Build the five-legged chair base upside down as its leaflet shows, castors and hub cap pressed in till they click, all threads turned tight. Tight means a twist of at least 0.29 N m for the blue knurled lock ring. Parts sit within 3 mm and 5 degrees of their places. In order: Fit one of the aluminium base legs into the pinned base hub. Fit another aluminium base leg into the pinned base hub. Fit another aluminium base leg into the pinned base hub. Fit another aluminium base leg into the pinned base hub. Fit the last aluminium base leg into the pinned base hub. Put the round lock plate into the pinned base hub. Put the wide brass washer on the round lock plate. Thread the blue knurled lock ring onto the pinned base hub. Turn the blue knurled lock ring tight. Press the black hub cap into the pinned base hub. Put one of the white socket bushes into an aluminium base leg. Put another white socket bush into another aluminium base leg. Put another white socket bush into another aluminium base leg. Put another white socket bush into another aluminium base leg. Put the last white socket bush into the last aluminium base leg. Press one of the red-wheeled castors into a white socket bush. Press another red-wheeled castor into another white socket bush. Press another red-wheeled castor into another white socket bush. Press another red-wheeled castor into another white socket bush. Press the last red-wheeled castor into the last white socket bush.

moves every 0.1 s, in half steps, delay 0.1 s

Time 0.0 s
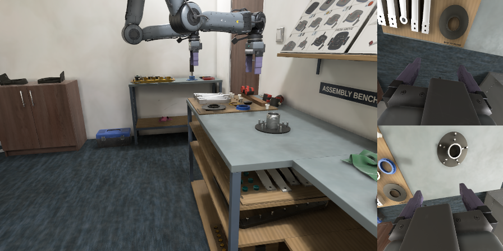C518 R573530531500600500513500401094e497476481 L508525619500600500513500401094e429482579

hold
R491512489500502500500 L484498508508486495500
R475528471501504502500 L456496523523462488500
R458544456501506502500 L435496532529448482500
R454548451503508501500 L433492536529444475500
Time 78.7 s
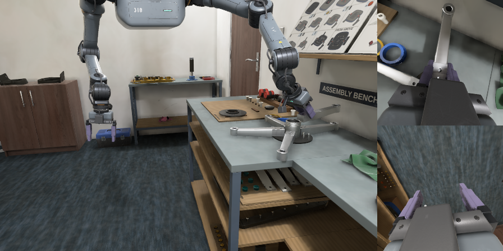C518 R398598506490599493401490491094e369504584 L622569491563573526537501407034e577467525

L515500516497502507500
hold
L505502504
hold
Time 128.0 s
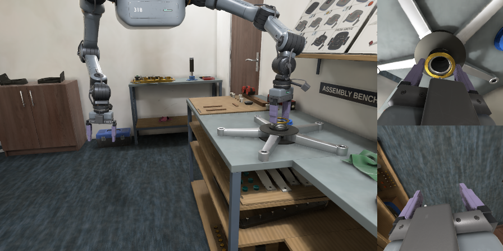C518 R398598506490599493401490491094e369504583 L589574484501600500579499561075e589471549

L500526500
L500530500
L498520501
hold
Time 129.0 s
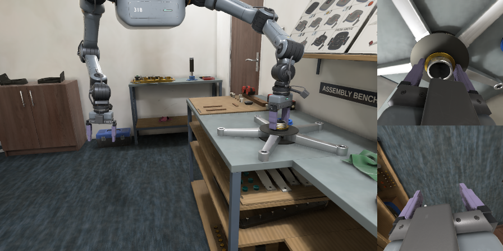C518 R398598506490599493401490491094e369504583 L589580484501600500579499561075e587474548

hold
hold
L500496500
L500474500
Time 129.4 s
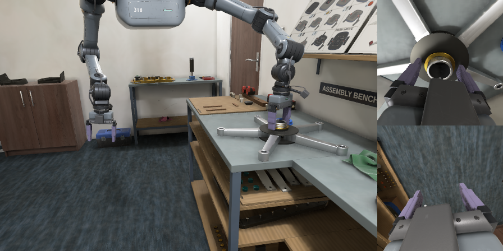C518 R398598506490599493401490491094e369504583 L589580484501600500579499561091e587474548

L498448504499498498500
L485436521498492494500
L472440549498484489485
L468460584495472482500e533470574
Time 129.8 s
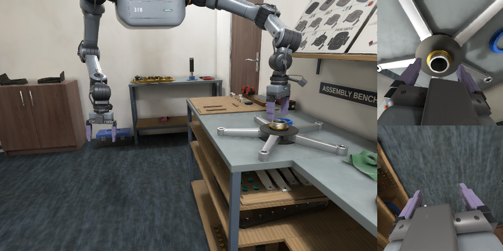C518 R398598506490599493401490491094e369504583 L587569487505600499577497564091e591470552

L475478610490462473460
L505494623486456471460
L535504622483454470460
L560518609481454470464
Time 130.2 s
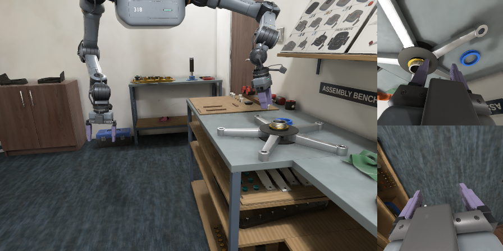C518 R398598506490599493401490491094e369503583 L585565511526597495553490584048e598464571

L572536594477458472472
L579554573481468477500
L582564550485476484500
L568554528488484489500
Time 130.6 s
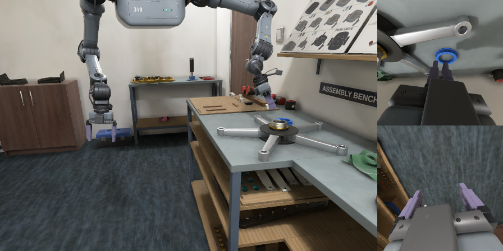C518 R398598506490599493401490491094e369503583 L601574531546588492525496597013e599459586

L545538514493492493500
L520522506496496498500
hold
hold
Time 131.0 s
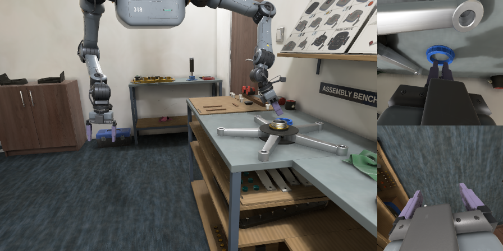C518 R398598506490599493401490491094e369503583 L610581534550586491518500598013e598461588

hold
hold
hold
L499500498
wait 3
L510518496
L520536494
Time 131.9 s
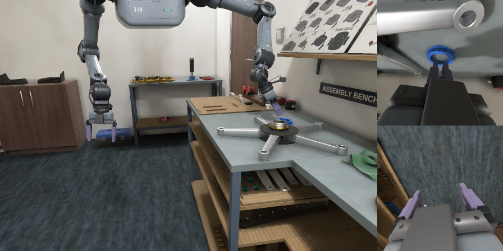C518 R398598506490599493401490491094e369503583 L610582533550586491518500598013e598461587

L521538496
L518530498
L507518507
L496508517
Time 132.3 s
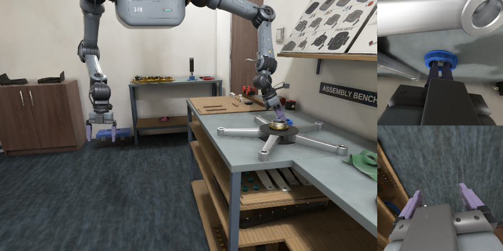C518 R398598506490599493401490491094e369503583 L614589533550586491518500598013e597466585

L488502526
L484500534
L478502547
L472502556
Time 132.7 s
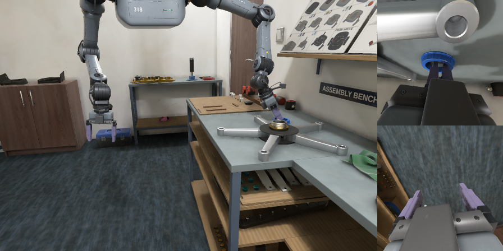C518 R398598506490599493401490491094e369503583 L611589539550586490518500598012e597465587

L471502559
L471502559
L471500559
L468500558
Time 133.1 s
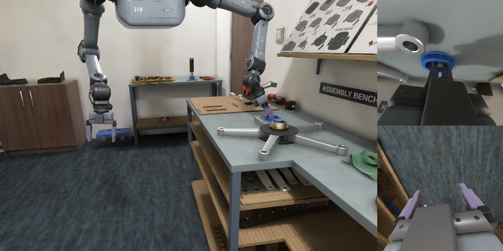C518 R398598506490599493401490491094e369503583 L604590552550586491518500598013e597462592

L465500553e500496507
L458502546
L451500538
L444502535
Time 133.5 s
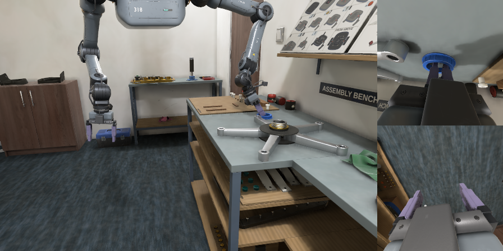C518 R398598506490599493401490491094e369503583 L596589563550586491518500598012e597461595

L441504530500500500500
L440502524
L444502519
L453502516
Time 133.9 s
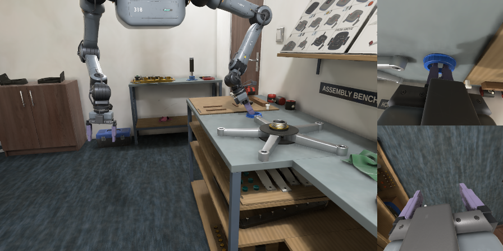C518 R398598506490599493401490491094e369503583 L584589569551586491518500598012e596464595

L473504510
hold
hold
hold
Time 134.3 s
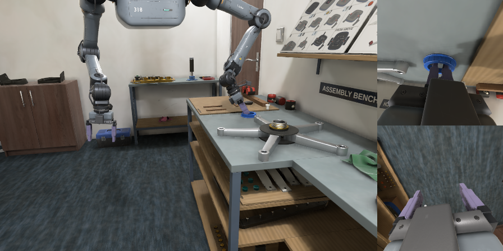C518 R398598506490599493401490491094e369503583 L579590571550586491518500598012e595467595

L496484498
L490468499498498501500
L487460501493484507500
L485460502485468517522
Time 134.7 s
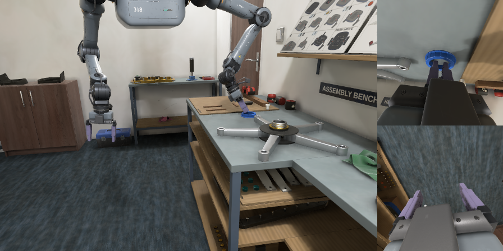C518 R398598506490599493401490491094e369503583 L577585571550586491516501599013e595465596

L493476500480454525500
L506492498481444529500
L511500498482438531540
L513500499483432532540
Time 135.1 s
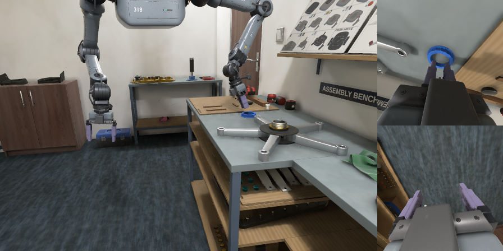C518 R398598506490599493401490491094e369503583 L576581571536593493477515596028e598454600

L513500499485424536540
L513500499490416537540
L512498497495416534529
L510498496498432527500
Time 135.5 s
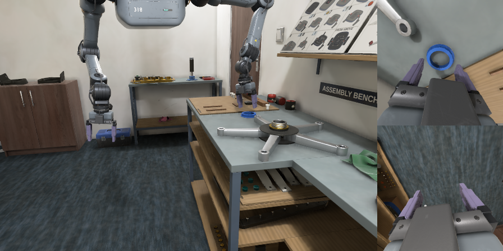C518 R398598506490599493401490491094e369503583 L579581571512599498424511564086e599446601

L507500500500452519500
L503500501502474511500
hold
hold
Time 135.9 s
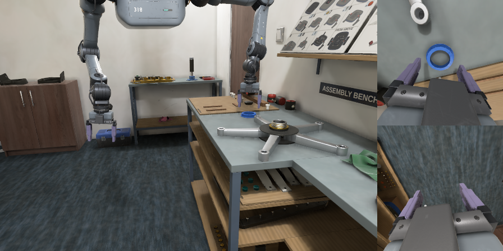C518 R398598506490599493401490491094e369503583 L580580570500600500407500538093e599443601

hold
L502520499
L500538500
L498540501
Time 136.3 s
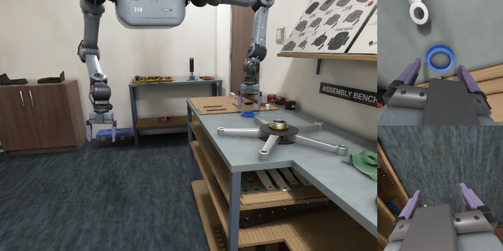C518 R398598506490599493401490491094e369503583 L580583570500600500408500538093e599445600

L498534501
L500528500
L502520499
L500510500
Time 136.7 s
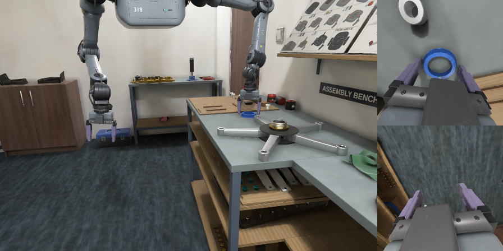C518 R398598506490599493401490491094e369503583 L580591570500600500408500538093e599452598

hold
hold
L500500500500500500460
L500500500498500501460
L500500500498500501460
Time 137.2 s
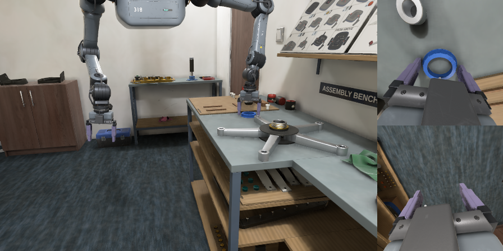C518 R398598506490599493401490491094e369503583 L580591570500600500408500538093e599453598

hold
L500500500500500500460
L500500500500500500460
L500500500500500500490
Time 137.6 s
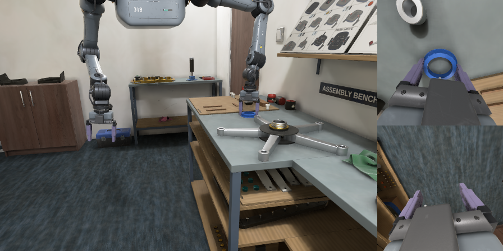C518 R398598506490599493401490491094e369503583 L580591570500600500408500538076e599453598

L500500500500500500490
L500500500500500500490
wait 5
L501472497
L502442489500498500500
L506420465502494499500
L507410436500490500500
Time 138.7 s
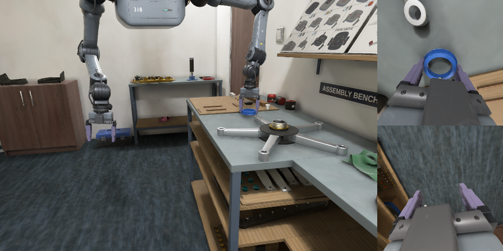C518 R398598506490599493401490491094e369503583 L580585569500600500407500538076e599448600

L507414415500486500500
L510426401500484500500
L512442388500482500500
L512458381501480502500
